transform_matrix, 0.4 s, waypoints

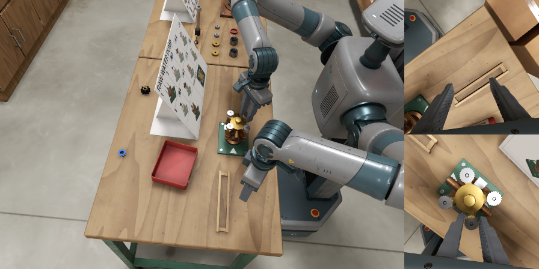R 433 89 127, 1 0 -100, 47 -88 0, 29. L 451 393 170, 0 0 -100, 51 86 0, 69. Base. Camera 630 733 944, -4 -56 -83, -100 -2 6
right matrix: 0.881 0.473 0.006 0.433 0.473 -0.881 0.000 0.089 0.005 0.002 -1.000 0.127; gripper: 0.029
left matrix: -0.862 0.507 0.004 0.451 0.507 0.862 -0.002 0.393 -0.005 0.000 -1.000 0.170; gripper: 0.069
base: 0.000 0.000 0.000

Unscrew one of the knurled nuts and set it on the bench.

right matrix: 0.746 0.666 0.004 0.442 0.666 -0.746 0.001 0.106 0.004 0.002 -1.000 0.128; gripper: 0.039
